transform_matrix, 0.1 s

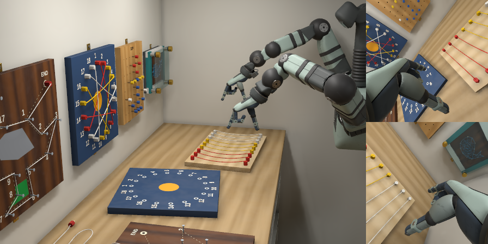R 547 -125 1003, 0 0 -100, 100 0 0, 61, tips 13 -11 103, 13 89 104, 5 37 63, -8 34 56. L 456 293 1003, 0 0 -100, -100 0 0, 61, tips 13 11 103, 13 -89 104, 5 -37 63, -9 -34 56. Base. Camera 261 1917 1482, 24 -93 -27, -97 -24 -1
right matrix: 0.000 1.000 -0.002 0.547 1.000 0.000 -0.002 -0.125 -0.002 -0.002 -1.000 1.003; gripper: 0.061; thumb: 0.013 -0.011 0.103; index: 0.013 0.089 0.104; middle: 0.005 0.037 0.063; ring: -0.008 0.034 0.056
left matrix: 0.000 -1.000 -0.001 0.456 -1.000 0.000 -0.001 0.293 0.001 0.001 -1.000 1.003; gripper: 0.061; thumb: 0.013 0.011 0.103; index: 0.013 -0.089 0.104; middle: 0.005 -0.037 0.063; ring: -0.009 -0.034 0.056
base: 0.000 0.000 0.000

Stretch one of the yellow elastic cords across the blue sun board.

right matrix: -0.001 1.000 -0.001 0.549 1.000 0.001 -0.001 -0.124 -0.001 -0.001 -1.000 1.003; thumb: 0.013 -0.010 0.103; index: 0.013 0.088 0.105; ring: -0.009 0.034 0.055
left matrix: 0.000 -1.000 -0.001 0.455 -1.000 0.000 -0.001 0.292 0.001 0.001 -1.000 1.002; thumb: 0.013 0.010 0.103; index: 0.013 -0.088 0.104; middle: 0.005 -0.036 0.063; ring: -0.009 -0.033 0.056
